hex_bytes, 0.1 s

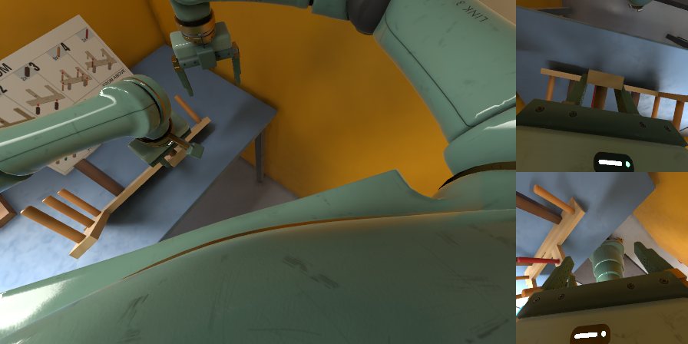R -113 362 384, 1 100 -1, 95 -1 31, 110. L -215 437 227, -15 98 12, -63 0 -78, 48. Base. Camera 629, -1 93 38, 100 1 0

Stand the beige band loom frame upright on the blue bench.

8008008008008008000008357F87958068BE80AA82800800800
